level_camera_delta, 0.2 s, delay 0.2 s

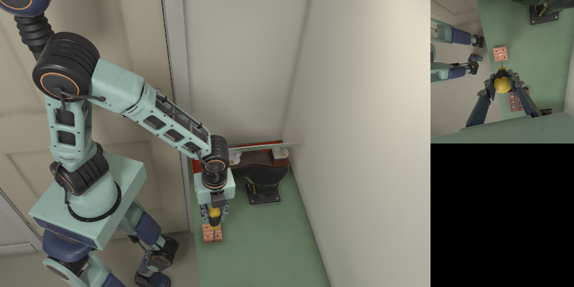R -3 907 503, 0 100 0, 97 0 22, 32. Base. Camera 1891, 0 76 65, 100 0 0

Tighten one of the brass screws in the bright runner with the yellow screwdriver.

R509419528500447501469 B500500500
